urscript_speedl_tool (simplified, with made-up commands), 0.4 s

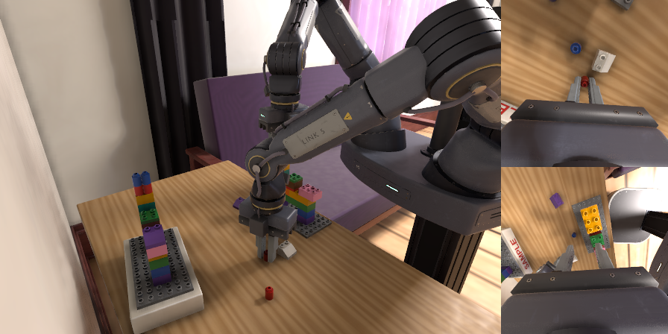R 76 276 665, 0 100 0, 90 0 43, 41. L 29 437 497, 0 100 0, 85 0 -53, 14. Base. Camera 455, -1 42 91, 100 1 0

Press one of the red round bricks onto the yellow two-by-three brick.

right: speedl(in_tool([0.086, -0.192, 0.084, 0.00, -0.01, 1.25]), a=5)
right: rq_move(139)
left: speedl(in_tool([0.000, 0.000, -0.009, 0.00, 0.00, 0.00]), a=5)
left: rq_move(255)
set_base([0.000, 0.000, 0.000])
